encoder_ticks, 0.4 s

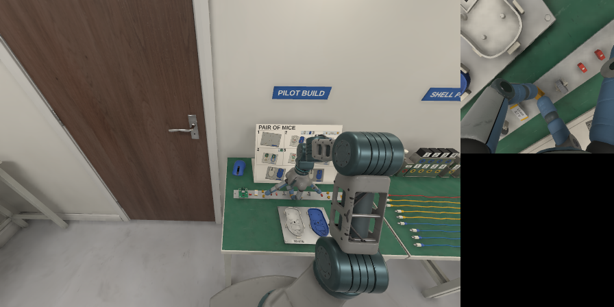R joints 64 -53 23 113 0 44 -5, 487 -219 24, 1 0 -100, 99 -11 1, 7, tips 0 -12 158, 123 0 139, 0 13 157, -123 0 139. Torso joints 526. Base. Camera 24 150 708, 76 -11 -64, -15 -99 0
2776,1445,2307,3336,2050,2545,1994,7,0,-12,158,123,0,139,0,13,157,-123,0,139,526,0,0,2048

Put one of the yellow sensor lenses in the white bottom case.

2774,1446,2265,3335,2050,2587,1995,4,0,-11,157,122,0,140,0,11,157,-122,0,140,526,0,0,2048
